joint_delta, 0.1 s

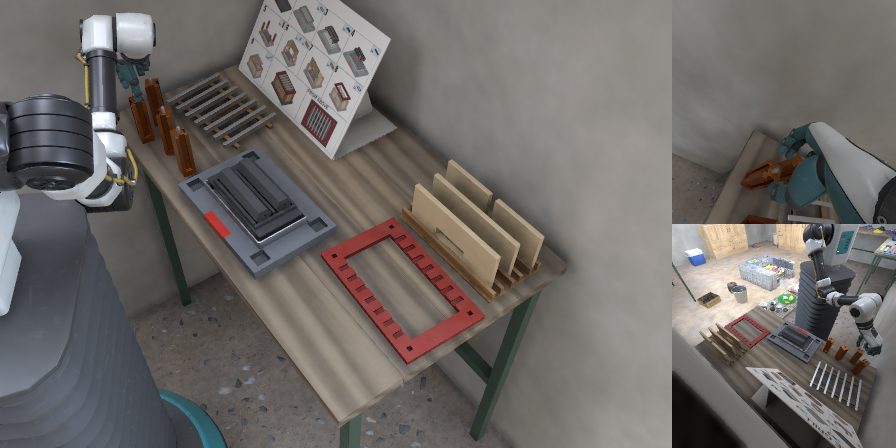R joints 31 -4 89 9 -85 -20, 583 -161 143, 0 0 -100, 92 40 0, 42, tips 15 18 124, 23 75 125, 6 75 125, -10 40 66, -21 39 60. Torso joints 405. Base. Camera -652 -467 1071, 65 -7 -76, -11 -99 0

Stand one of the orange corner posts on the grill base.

R496500497501509496501t500500500r500500500l500500500 B500500500
